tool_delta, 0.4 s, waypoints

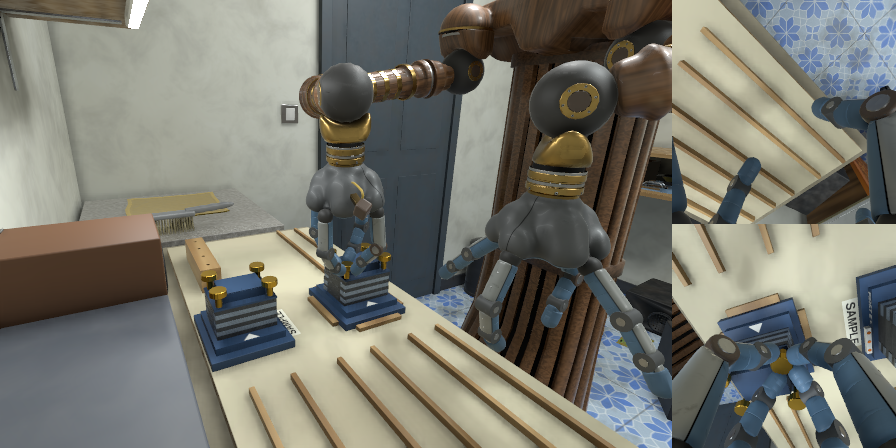R 23 267 612, 3 99 11, -83 -3 56, 18, tips 0 -20 178, 17 0 177, 4 17 176, -18 9 176. L 255 276 435, 0 100 0, 87 0 49, 88, tips 0 54 179, 146 0 158, 0 -54 179, -146 0 157. Camera 391, 1 31 95, 100 -2 0

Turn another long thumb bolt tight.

R498500500499500521484t501514492i490504495m490488493r515481491 L500500500500500500499t500500500i501500500m500500500r500500501
